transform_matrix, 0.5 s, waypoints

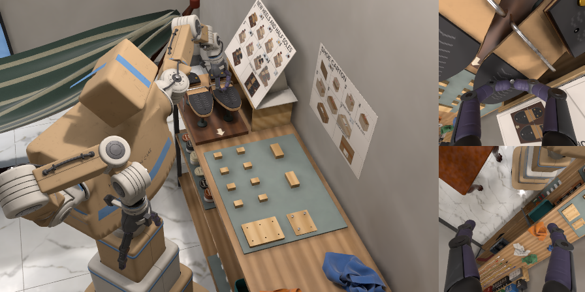R 279 -239 500, 0 0 -100, 0 100 0, 126, tips 0 -74 146, 0 74 147. L -41 756 155, 31 3 -95, -7 100 1, 4, tips 0 11 130, 0 -9 131. Base. Camera 818 -795 1619, -35 61 -72, 86 51 1
right matrix: -1.000 0.000 -0.001 0.279 0.000 1.000 -0.002 -0.239 0.001 -0.002 -1.000 0.500; gripper: 0.126; thumb: 0.000 -0.074 0.146; index: 0.000 0.074 0.147
left matrix: -0.947 -0.069 0.314 -0.041 -0.064 0.998 0.027 0.756 -0.315 0.005 -0.949 0.155; gripper: 0.004; thumb: 0.000 0.011 0.130; index: 0.000 -0.009 0.131
base: 0.000 0.000 0.000

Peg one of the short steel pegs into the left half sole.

right matrix: -1.000 -0.001 -0.002 0.279 -0.001 1.000 -0.002 -0.238 0.002 -0.002 -1.000 0.500
left matrix: -0.950 -0.060 0.307 -0.040 -0.057 0.998 0.019 0.755 -0.308 0.001 -0.951 0.145; gripper: 0.000; thumb: 0.000 0.005 0.127; index: 0.000 0.002 0.124
